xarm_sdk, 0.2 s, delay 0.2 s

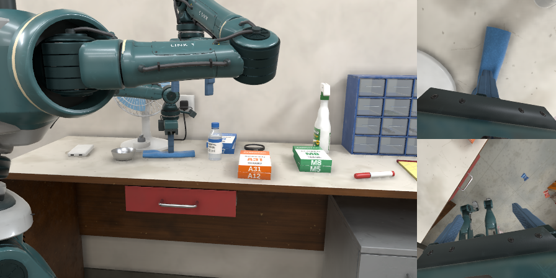R 379 -172 395, 0 0 -100, 0 -100 0, 110. L 610 181 134, 5 6 -100, -61 -79 -8, 0. Base. Camera -247 -827 469, 71 67 -22, 69 -72 1
right.set_servo_cartesian([379.4, -171.8, 394.5, 180.0, 0.0, 0.0])
right.set_gripper_position(850)
left.set_servo_cartesian([610.1, 181.2, 134.2, -175.4, 0.0, -37.5])
left.set_gripper_position(0)
base.move(0.0, 0.0, 0.0)

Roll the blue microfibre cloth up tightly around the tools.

right.set_servo_cartesian([379.7, -171.6, 394.6, 180.0, 0.0, 0.0])
left.set_servo_cartesian([617.1, 190.4, 147.4, -173.4, 0.1, -37.5])
base.move(0.1, -0.2, 0.0)
